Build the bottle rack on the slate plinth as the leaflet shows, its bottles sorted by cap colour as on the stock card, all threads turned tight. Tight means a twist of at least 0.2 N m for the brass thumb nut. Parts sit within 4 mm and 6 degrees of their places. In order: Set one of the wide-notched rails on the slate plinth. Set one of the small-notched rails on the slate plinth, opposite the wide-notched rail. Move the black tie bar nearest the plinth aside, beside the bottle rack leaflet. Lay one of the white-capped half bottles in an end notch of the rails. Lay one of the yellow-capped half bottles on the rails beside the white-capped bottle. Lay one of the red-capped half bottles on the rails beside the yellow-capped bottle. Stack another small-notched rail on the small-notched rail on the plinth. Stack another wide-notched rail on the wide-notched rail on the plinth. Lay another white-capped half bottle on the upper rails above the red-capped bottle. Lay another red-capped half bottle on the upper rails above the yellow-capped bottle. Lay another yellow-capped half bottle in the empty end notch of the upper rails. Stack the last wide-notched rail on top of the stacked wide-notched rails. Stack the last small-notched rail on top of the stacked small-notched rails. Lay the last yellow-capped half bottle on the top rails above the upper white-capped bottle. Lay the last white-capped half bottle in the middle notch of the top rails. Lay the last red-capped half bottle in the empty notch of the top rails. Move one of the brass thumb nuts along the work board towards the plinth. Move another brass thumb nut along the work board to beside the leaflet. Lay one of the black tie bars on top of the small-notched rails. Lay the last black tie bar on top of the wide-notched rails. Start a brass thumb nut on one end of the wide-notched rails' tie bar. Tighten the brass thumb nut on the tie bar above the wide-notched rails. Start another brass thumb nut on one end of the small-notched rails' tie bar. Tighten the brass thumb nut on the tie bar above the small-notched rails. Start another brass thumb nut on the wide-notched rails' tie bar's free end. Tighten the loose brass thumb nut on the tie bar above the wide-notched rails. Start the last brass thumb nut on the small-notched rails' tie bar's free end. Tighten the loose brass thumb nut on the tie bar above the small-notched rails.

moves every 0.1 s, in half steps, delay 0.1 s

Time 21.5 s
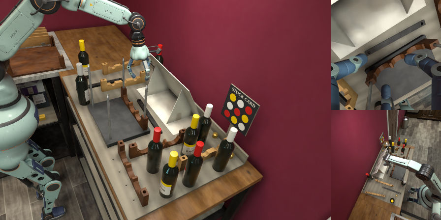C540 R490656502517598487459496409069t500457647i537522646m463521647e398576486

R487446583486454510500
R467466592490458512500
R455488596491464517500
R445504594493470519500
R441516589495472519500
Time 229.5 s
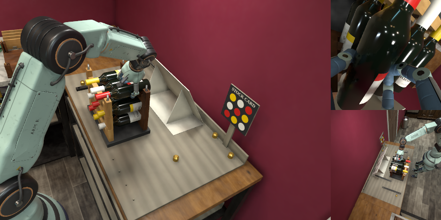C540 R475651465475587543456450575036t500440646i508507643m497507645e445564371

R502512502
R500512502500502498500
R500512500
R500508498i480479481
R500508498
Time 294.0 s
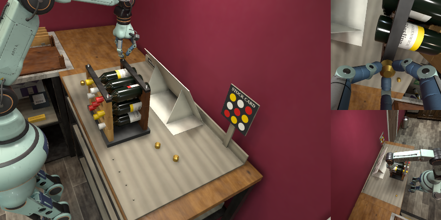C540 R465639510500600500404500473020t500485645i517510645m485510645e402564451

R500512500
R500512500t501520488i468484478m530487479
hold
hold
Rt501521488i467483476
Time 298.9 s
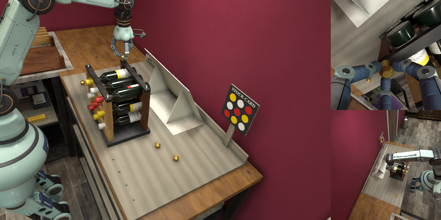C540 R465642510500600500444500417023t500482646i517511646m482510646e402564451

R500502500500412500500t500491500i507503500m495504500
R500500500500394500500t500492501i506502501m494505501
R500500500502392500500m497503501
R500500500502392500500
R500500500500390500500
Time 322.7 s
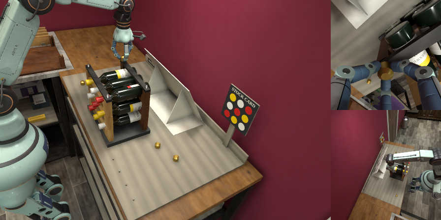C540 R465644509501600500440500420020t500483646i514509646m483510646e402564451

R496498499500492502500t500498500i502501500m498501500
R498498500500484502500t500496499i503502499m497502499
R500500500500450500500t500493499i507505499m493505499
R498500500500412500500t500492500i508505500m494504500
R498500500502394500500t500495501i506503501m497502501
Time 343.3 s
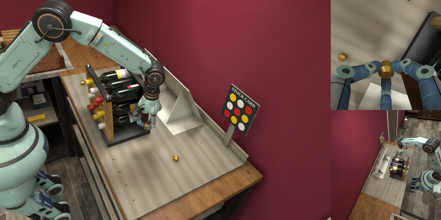C540 R497672429496600496449501586020t500482646i516509646m485509646e421569425

R440412498502454498500
R439412500502452498500
R437416504501452496500
R432416507501452496500
R427422510503452496500
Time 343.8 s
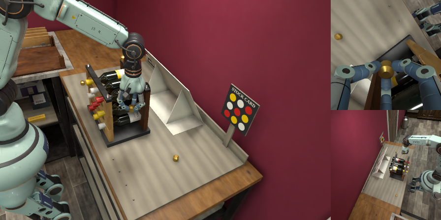C540 R478646429502600497415503552020t500482646i516509646m485509646e397555424

R425430514502454498500
R422444517502460502500
R424462520503468507500
R447492515503480507500
R472514510501492504500
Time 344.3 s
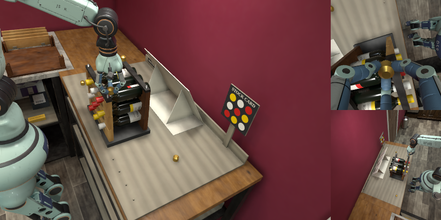C540 R460636433501600500403501526020t500482646i516509646m485509646e377550423

R491516505
R498506502500500502500
hold
hold
R502504500
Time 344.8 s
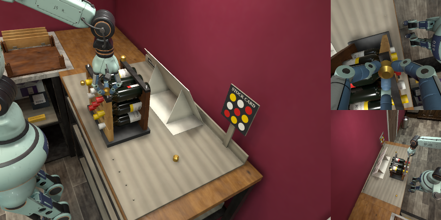C540 R459638434500600499403500525020t500482646i516509646m485509646e376550423

R504506503
R502504502
hold
R500506500i478484485m522485485
R500510500
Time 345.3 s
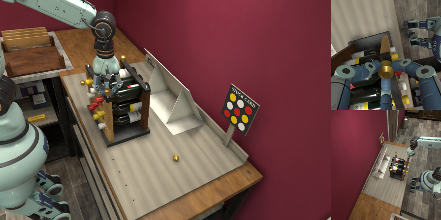C540 R459640434500600499403500525020t500482646i516509646m485509646e377550423

R500512500
R500510500
R500506500
hold
hold
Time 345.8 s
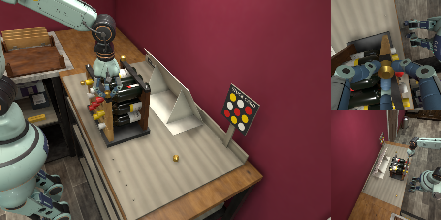C540 R459642434500600499403500525020t500482646i516509646m484509646e378550423

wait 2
R500500500500524498500
R500502500500568498500
R500502500500598500500
R500502500500608500500
R500502500500610500500
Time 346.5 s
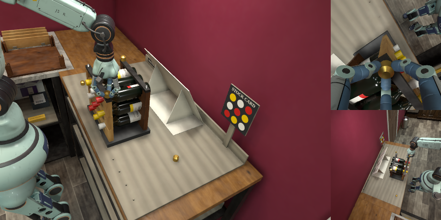C540 R459642434500600500429501570020t500482646i516509645m485509646e378550423

R500502500500608500500
R500502500500608500500t500521488
R500502500500610500500
R502502500500610500500
R502502500500610502500
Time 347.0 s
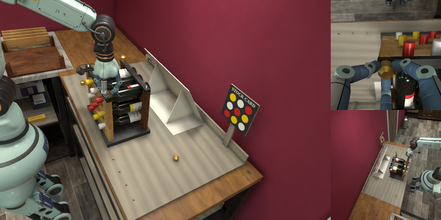C540 R459642434500600499533500595020t500482646i516509645m485509645e378550423

R500500500500608502500t500522488i477484485m522484485
R500502500498610500500
R500502500498610500500
R500500500500610500500
R502502500500608500500
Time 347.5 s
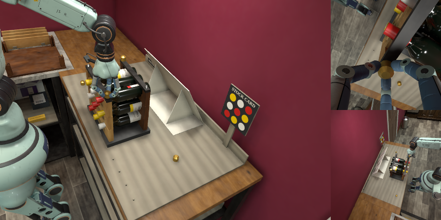C540 R459642434499600499595501532020t500482646i516509645m485509645e378550423

R502502500498608500500
R502500502498610500500
R502502500500610500500
R502502500500608500500
R500500500500610500500
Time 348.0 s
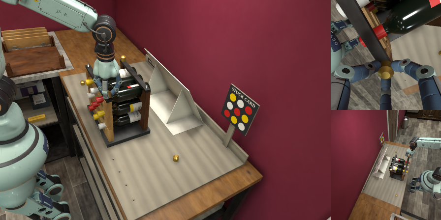C540 R459642434499600500577500436020t500482646i516509645m485509645e379550423

R502500500500608500500
R502502500498608500500
R502502500498608500500i479485486m521484486
R502502500500610500500
R502502500500610500500
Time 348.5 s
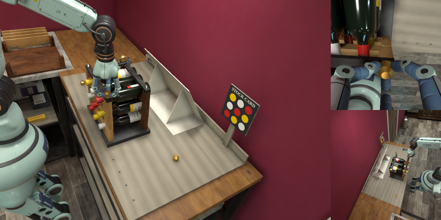C540 R459642434500600500486500401020t500482646i516509645m484509646e378550423

R502502500498610500500
R502502500498608500500
R502502500500608500500
R502502500500586500500
R502500500500542500500
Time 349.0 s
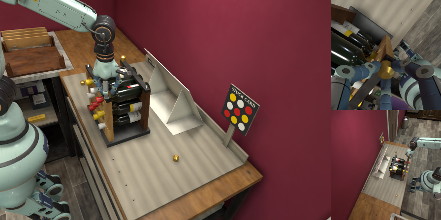C540 R459643434500600500409500458020t500482646i516509645m484509646e378550423

hold
hold
R502502500t500516491i484488490m516488490
R502502500500498500500t500506497i494496497m506496497
R502502500500494500500t500499500i501500500m499500500
R500502500500484500500t500497500i503501500m497501500
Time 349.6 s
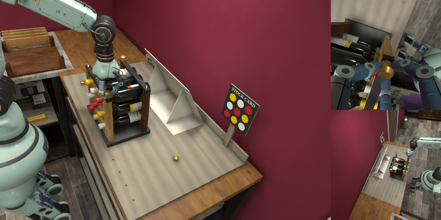C540 R459642434500600500406500466022t500481646i517510646m483510646e378550423

R500502500500448500500t500495500i504502500m496502500
R500502500500412500500t500491500i507503500m493504500
R500500500500394498500t500493501i506503501
R500500500502392498500i504502501m497502501
R500500500502392500500
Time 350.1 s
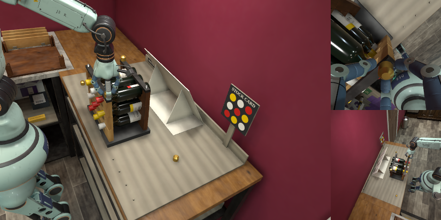C540 R459643434501600500447500415039t500472646i523513646m476513646e378550423

R502500500500390500500
R502500500500390500500
R500500500500390500500
R498500500500390500500
R500500500502392500500
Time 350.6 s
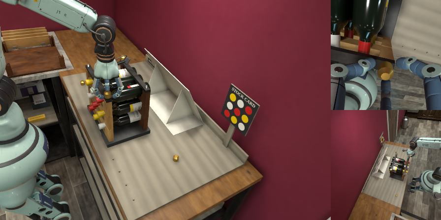C540 R459643434500600500544500410040t500472647i524514647m476514647e378550423

R500500500502392500500
R500500500500390498500
R500500500500390498500
R500500500500392500500
R500500500500390500500
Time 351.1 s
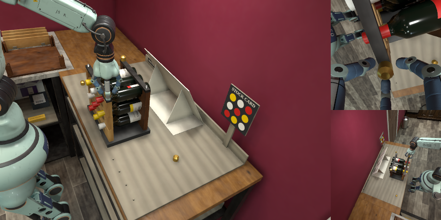C540 R459643434500600500600500500040t500472647i524514647m476514647e378550423

R500500500500390500500
R500500500500390500500
R500500500500392500500
R500500500500390500500
R500500500500390500500
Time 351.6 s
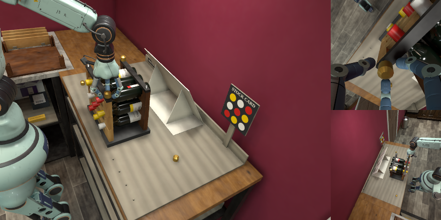C540 R459643434500600500552500585040t500472647i524514647m476514647e378550423

R500500500502390500500
R500500500502390500500
R500500500500392500500
R500500500500392500500
R500500500500390498500
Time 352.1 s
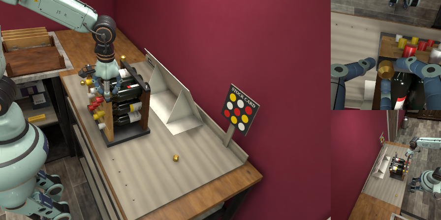C540 R459643434499600500455500589040t500472647i524514647m476514647e379550423

R500500500500390498500
R500500500500390500500
R500500500500396500500
R500500498500420500500
R498498498500448500500
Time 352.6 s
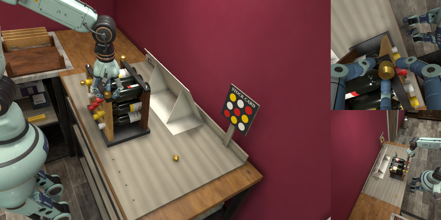C540 R459643434500600499401500517040t500472647i524514647m476514647e378550423

R500498500500476500500
R500498500
R500500500
hold
hold
hold
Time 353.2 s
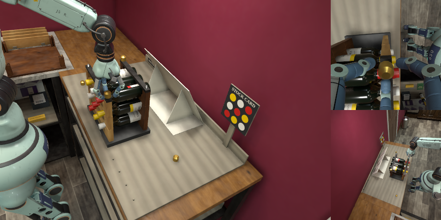C540 R459642434500600499400500506040t500472647i524514647m476514647e378550423

hold
R500502500
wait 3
R500498500t500511500i491495500m505497500
R500496500500502500500
R500498500500504500500t500506500i495497500m505497500
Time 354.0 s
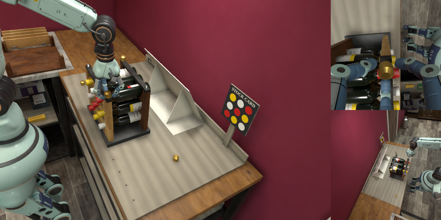C540 R459642434500600499400500507028t500480647i518511647m479512647e378550423

R500500500500504500500t500501500i496498500m505497500
R498500500500508500500t500505497i495497497m506497497
R498500500500518500500t500511495i488493494m511494494
R500500500500554500500t500512495i487493493m512493493
R500498500500590500500t500513494i485493492m514492492
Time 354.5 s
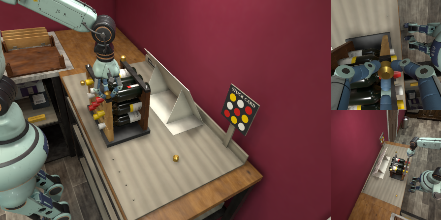C540 R459642434500600499404500527021t500482646i516508646m483510646e378550423

R500498500500608500500t500514494i483492491m515490492
R500498500500610500500t500515493i481491489m516488490
R500498500500612500500t500516492i479490488m518487489
R500498500500614500500t500516492i479489487m518487488
R500498500500612500500i480489488
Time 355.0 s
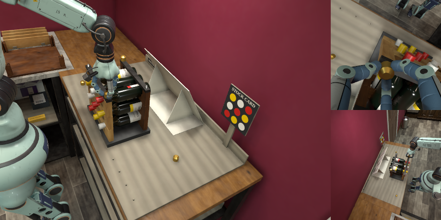C540 R459643434500600500473500596020t500483646i516509646m484510646e378550423

R502498500500612502500t500515492i480490488m517487489
R502498500500610502500
R502498500500612500500
R502498500500612500500
R502498498500612500500
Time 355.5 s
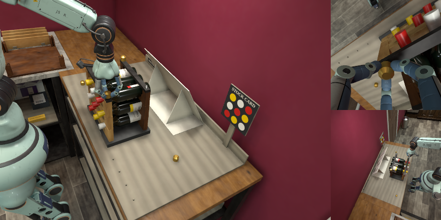C540 R459643434499600500569500572020t500483646i516508646m484510646e378550423

R502498498498612500500
R502498498498612500500t500516492i478490488m517486489
R502498498500610500500
R503498496500610500500
R503498496500612500500
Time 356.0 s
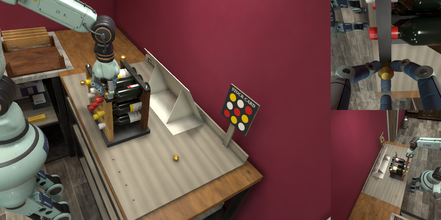C540 R459643434500600500594501467020t500483646i515508646m484509646e378550423

R501498496500612500500
R501498496500612500500i480491488m517487489
R501498496498612502500
R499498496498612502500t500516492i481492489m516488490
R499498496498612500500
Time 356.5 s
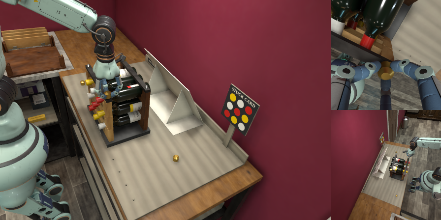C540 R459643434500600501519501402020t500482646i515508646m483509646e378550423

R499498496498612500500
R498498498500610500500
R498498498500610500500
R498498498500612502500
R498498500498612502500
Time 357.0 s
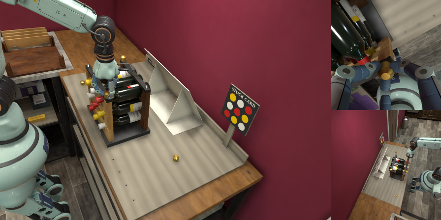C540 R460643434500600501433501426020t500483646i514509646m483509646e378550423

R498498500498606502500
R498498500500566500500i482490489m518487489
R498498500500524500500
hold
hold
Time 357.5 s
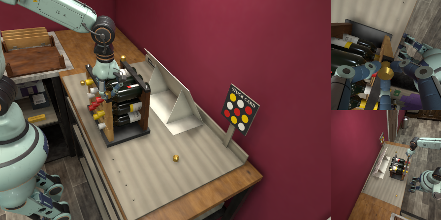C540 R459643434500600500405500468020t500483646i514509646m483509646e378550423

Rt500512494i486493492m513490492
R498498500500498500500t500504498i495497498m505497498
R498498500500494500500t500499500i501500500m499500500
R500498502500486500500t500497500i503502500m497502500
R500498502500450500500t500496500i504503500m496503500
R500498500500412500500t500492500i508505500m493505500
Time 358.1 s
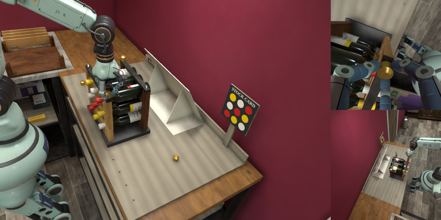C540 R459643434501600500409500458026t500479647i517510646m480510646e378550423

R500500500500394500500m496503500
R500500500502390500500i505502500
R500500500502392500500t500499500
R500500498500390500500
R500500500500390500500
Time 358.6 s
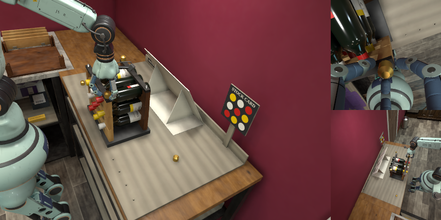C540 R459642434500600500494500400040t500472647i524514646m476514646e378550423

R500500500500392500500
R500500500502392500500
R500500500502390500500
R500500500500390498500
R500500500500390498500
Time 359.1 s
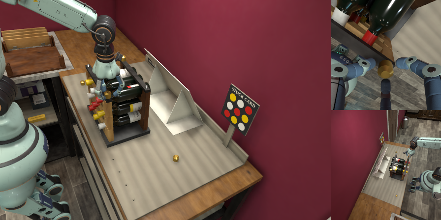C540 R459642434500600500582500443040t500472647i524514646m476514646e378550423

R500500500500392500500
R500500500500390500500
R500500500500390500500
R500500500502390500500
R500500500502390500500
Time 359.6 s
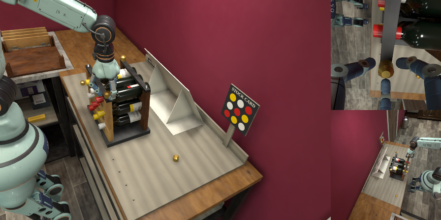C540 R459642434500600500595500531040t500472647i524514646m476514646e378550423

R500500500500392500500
R500500500500392500500
R500500500500390500500
R500500500500390498500
R500500500500390498500
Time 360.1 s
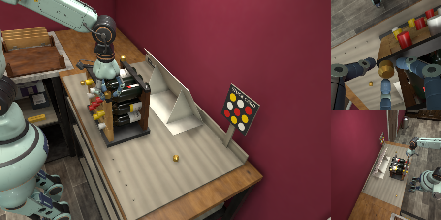C540 R459642434499600500524500597040t500472647i524514646m476514646e378550423

R500500500500390500500
R500500500500392500500
R500500500500392500500
R500500500500392500500
R500500500502390500500
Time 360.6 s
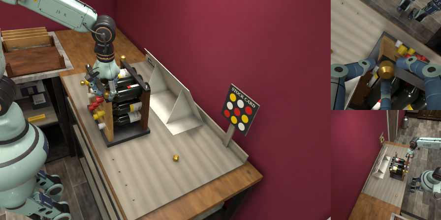C540 R459642434500600499430500571040t500472647i524514646m476514646e378550423

R500500500502396500500
R500502500500422498500
R500504500500450498500
R500502500500476500500
hold
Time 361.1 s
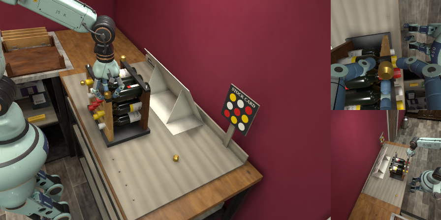C540 R459643434500600500400500507040t500472647i524514646m476514646e378550423

hold
R500500500500500500500
hold
Rt500506500i496498500m504498500
R500498502t500504499i497499499m503499499
R498496502500502500500t500513495i484491493m516491493
R498498500500504500500t500505500i497498500m503498500
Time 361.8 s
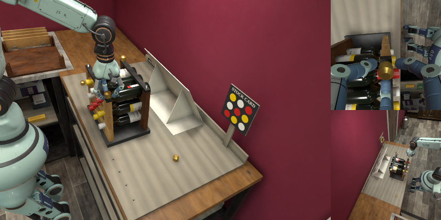C540 R459643434500600500400500507027t500479645i519511644m482511644e378550423

R500500500500506500500t500501501i500500502m500500502
R500500500500508500500t500505498i493496498m508496497
R500500500500518500500t500517490i478487486m523487486
R500500500500554500500t500519489i476486483m525486483
R500500500500590500500m523486484
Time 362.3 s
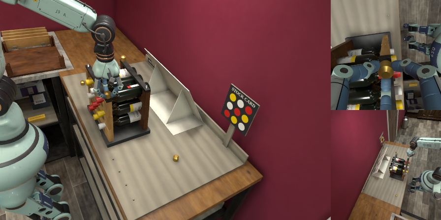C540 R459643434500600500402500520020t500482645i516509644m484510644e378550423

R500498500500606500500t500520489i475487483m524484483
R500498500500612500500t500522486i472485479m527482479
R500498500500612502500t500525484i469483475m530480475
R500498500498612502500t500526483i468483474m530480474
R500498500498612502500t500526484
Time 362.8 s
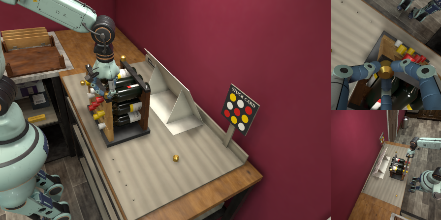C540 R459643434500600500473500596019t500482644i515509644m485510644e378550423

R500498500500612500500t500525484
R500498500500612500500
R500498500500612502500
R500498500500612502500
R500498500500612500500
